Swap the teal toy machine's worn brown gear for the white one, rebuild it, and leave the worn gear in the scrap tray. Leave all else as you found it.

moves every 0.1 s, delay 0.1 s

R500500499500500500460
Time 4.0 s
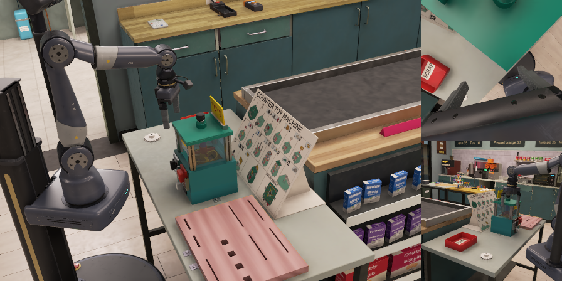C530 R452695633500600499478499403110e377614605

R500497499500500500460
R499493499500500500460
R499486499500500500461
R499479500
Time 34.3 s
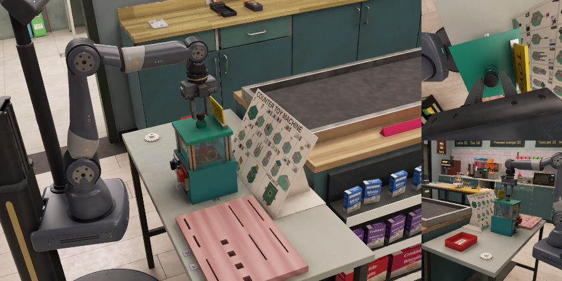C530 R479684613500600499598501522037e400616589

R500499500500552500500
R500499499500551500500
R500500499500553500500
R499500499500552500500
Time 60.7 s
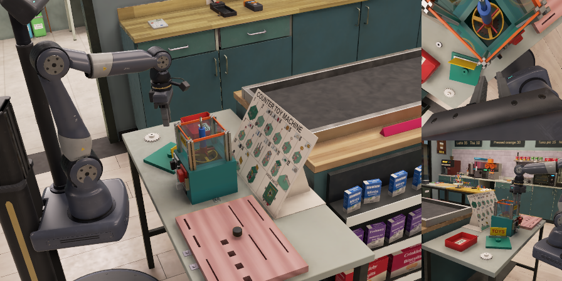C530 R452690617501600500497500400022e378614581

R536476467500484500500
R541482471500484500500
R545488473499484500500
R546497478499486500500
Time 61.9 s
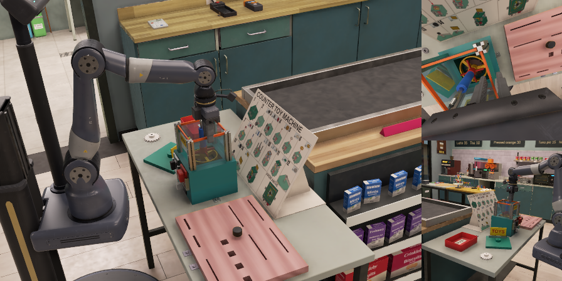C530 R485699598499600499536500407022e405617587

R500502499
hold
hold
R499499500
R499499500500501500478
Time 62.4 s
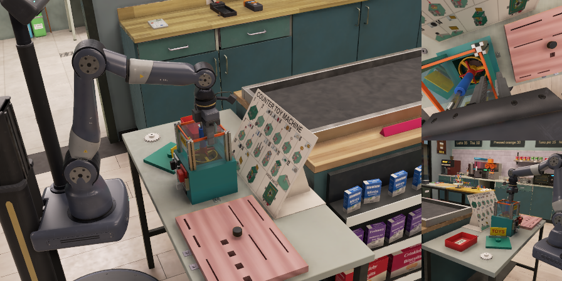C530 R485700598500600499536499407022e405617587

hold
R499500499
hold
R499499499
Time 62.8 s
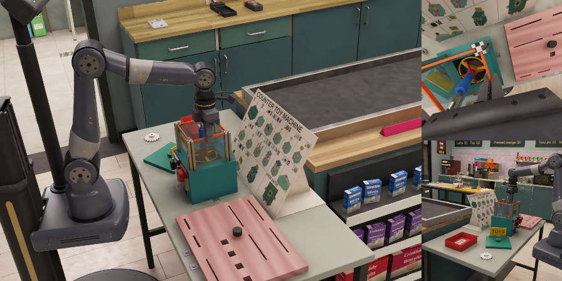C530 R485700598500600499535499406004e405617587

R500494500
R500485500
R500472500
R499462499
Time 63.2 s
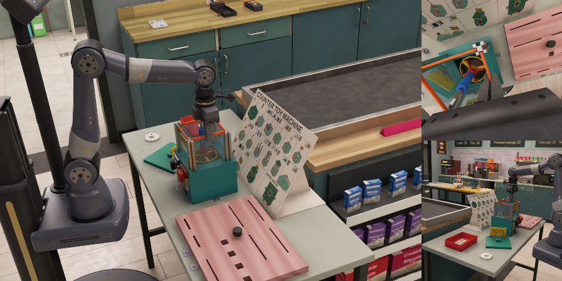C530 R485695598500600499535499406003e404617586

R499455499
R500451499
R500450499
R501452499500499500500
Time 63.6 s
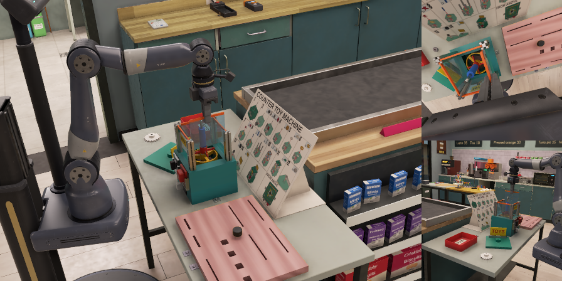C530 R485675598500600499535499406003e402616586

R505456496500496500500
R510460491500492500500
R515474486500488500500
R520489482500485500500
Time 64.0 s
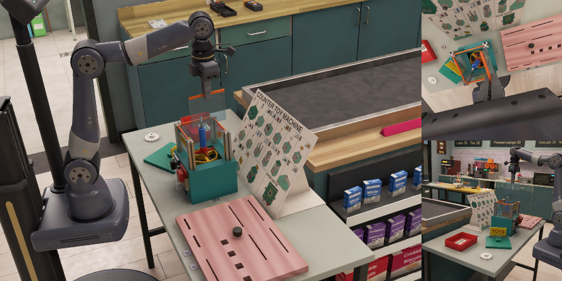C530 R488657596500600499543500410003e408618586

R522504481500483500500
R522513482500483500500
R520519483500482500500
R518522484500481500500
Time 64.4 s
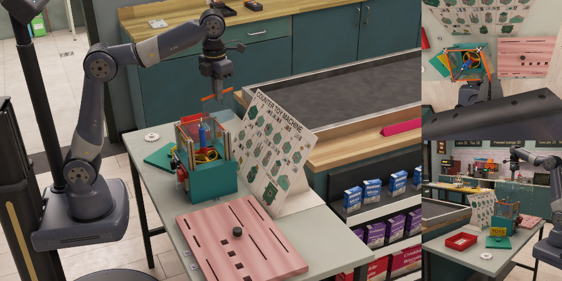C530 R497659588499600500564500423003e417621584

R516525485500481499500
R515526487500481499500
R514526488500481500500
R513527489500482500500
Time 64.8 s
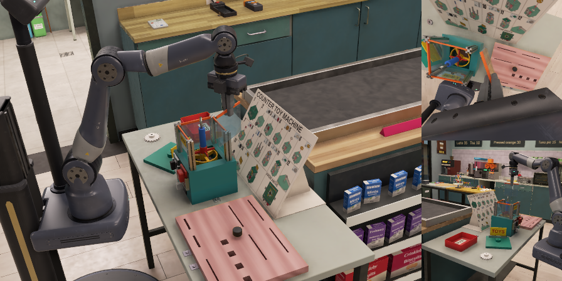C530 R504670581499600500584501445003e422623582

R512528489500482499500
R511527489500481499500
R510528490499481500500
R510528491499482500500
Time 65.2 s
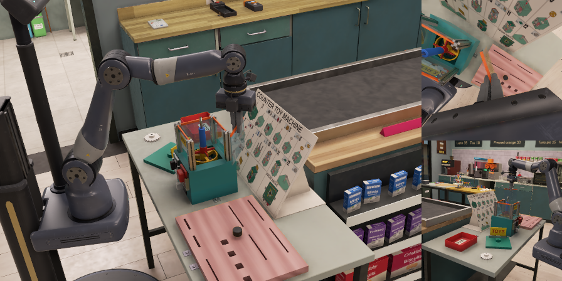C530 R509683576499600500596501471003e426625581

R510529491500482500500
R510529491500482499500
R509530492500481499500
R508529493500481500500
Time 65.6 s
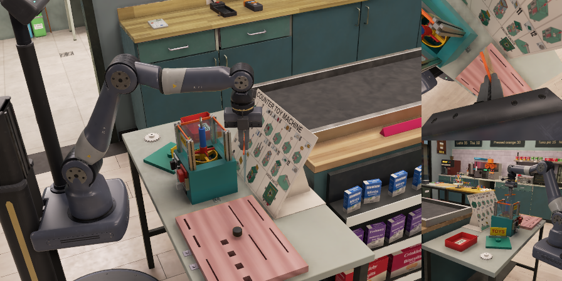C530 R514696572499600500600501498003e431628579

R508530493500481500500
R508531492500482500500
R507533493500484499500
R507535494500487499500
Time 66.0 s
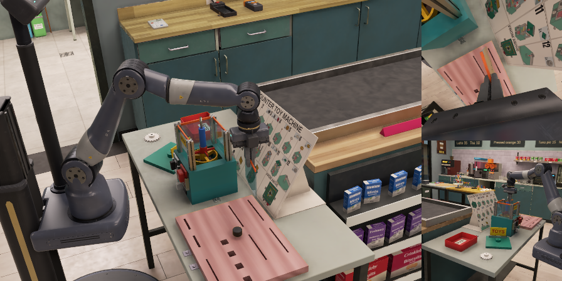C530 R518710569499600500596501526003e437633577

R504527496500493500500
R502518497500497500500
R500507499
R499502499
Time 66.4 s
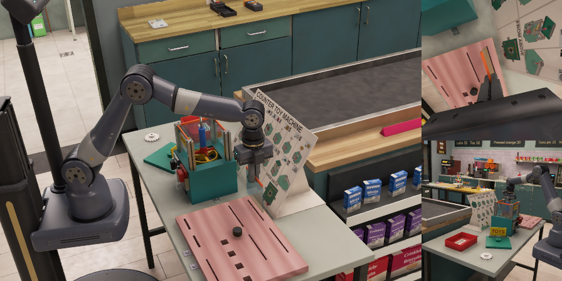C530 R519721568499600500593501536003e440635576

hold
hold
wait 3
R499498501
hold
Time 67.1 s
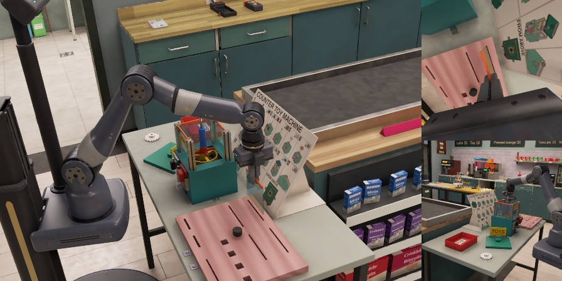C530 R519721568499600500593501536003e440635576

R499499500
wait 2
R499509499
R499517499
R499516499
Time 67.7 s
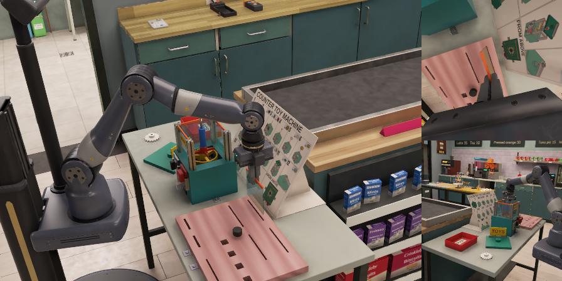C530 R519724568499600500593501536003e441636576

R499510499
hold
R499500500
hold
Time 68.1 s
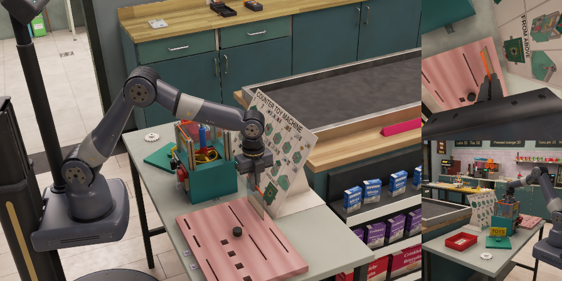C530 R519728568499600500593501536003e442637576

hold
R499502500
R499505500
R499507500
R499506500
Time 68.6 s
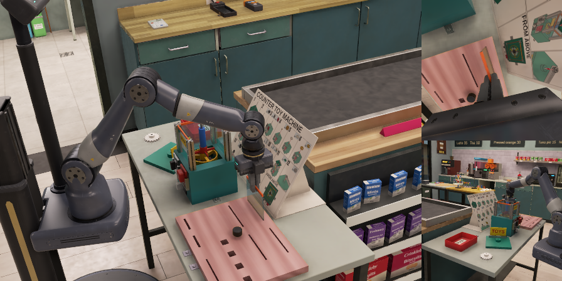C530 R519729568499600500593501536003e443637576

hold
hold
R499500499499500500519
hold
